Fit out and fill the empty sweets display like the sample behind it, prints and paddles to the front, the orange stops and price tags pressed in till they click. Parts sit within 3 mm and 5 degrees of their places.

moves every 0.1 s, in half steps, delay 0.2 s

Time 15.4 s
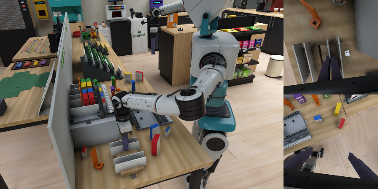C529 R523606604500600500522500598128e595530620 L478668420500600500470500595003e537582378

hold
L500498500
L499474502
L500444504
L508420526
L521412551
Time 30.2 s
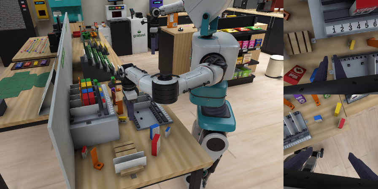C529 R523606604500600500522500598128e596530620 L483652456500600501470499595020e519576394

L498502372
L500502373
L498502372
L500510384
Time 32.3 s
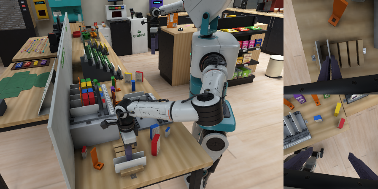C529 R523606604500600500522500598128e595530620 L483668404500600501470499595003e549582372

hold
L500494500
L501466503
L502436510
L505418537500500500500
L512416567
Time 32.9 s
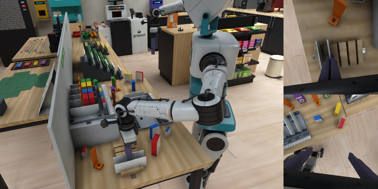C529 R523606604500600500522500598128e595530620 L483665404500600500470500595003e550582372

L516440595e464484517
L521468615e452480524
L523490624
L522500626
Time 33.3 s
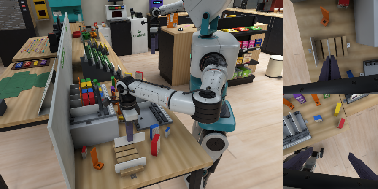C529 R523606604500600500522500598128e595529620 L485648418499600500470500595003e546580374

L522504626
L522504626e422486561
L522504626e421482572
L522504626e423486584
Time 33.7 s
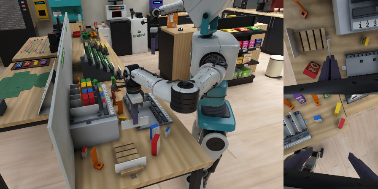C529 R523606604500600500522500598128e595530620 L490647446500600499470501595003e531576383

L523506624e428492592
L521510624e434496602
L521524619
L519540605
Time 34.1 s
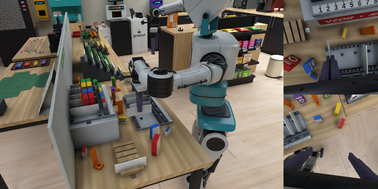C529 R523606604500600500522500598128e595530620 L495648474500600499470501595003e513573402

L512552571
L505556533
L500536509
L499512502
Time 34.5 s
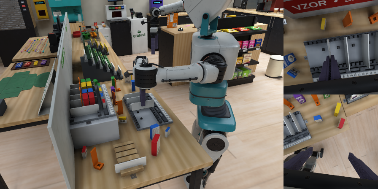C529 R523606604500600500522500598128e596530620 L499656496500600499469501595003e503577422

hold
hold
L499506497
L497512497
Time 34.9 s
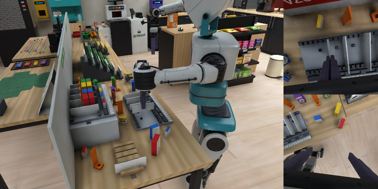C529 R523606604500600500522500598128e596530620 L500661497500600500470500595003e503579423

L496516498
L498518499
L500520500
L498522499
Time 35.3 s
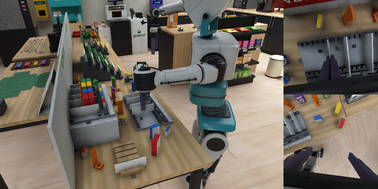C529 R523606604500600500522500598128e596530620 L499664497500600500469500595003e503580423

L500512500
hold
hold
L500502500500500500511
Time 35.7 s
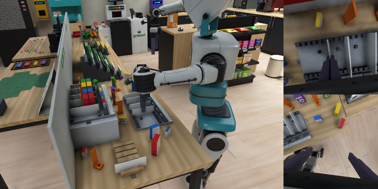C529 R523606604500600500522500598128e596530620 L499667497500600500470500595003e502582424

hold
hold
hold
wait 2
L500482500e499484502
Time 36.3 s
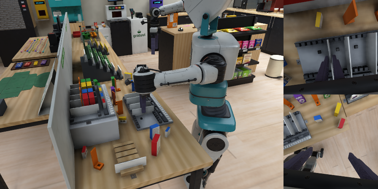C529 R523606604500600500522500598128e596530620 L499667497500600500469500595014e503583424

L500448500e502464496
L498432490
L497440472
L492458444498500499506
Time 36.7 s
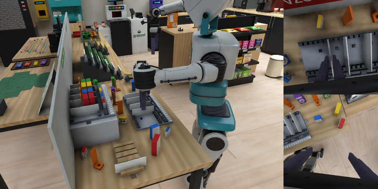C529 R523606604500600500522500598128e595529620 L499660497500600501470499595014e503579423

L487478411
L487492389
L485498382500500500500
L483500383e568504408
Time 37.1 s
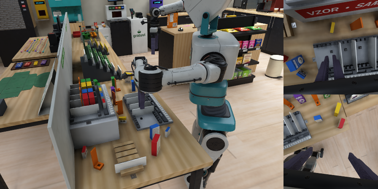C529 R523606604500600500522500598128e595530620 L497652482500600500469500595014e508575411

L483502383e572504418
L485502382e577506427
L485502382
L485500383
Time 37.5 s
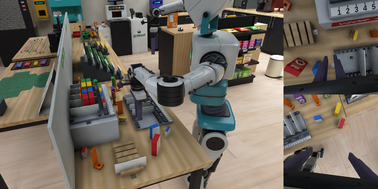C529 R523606604500600500522500598128e595529621 L493652455500600501470499595020e523576389

L483500383
L485502382
L485500382
L485502383
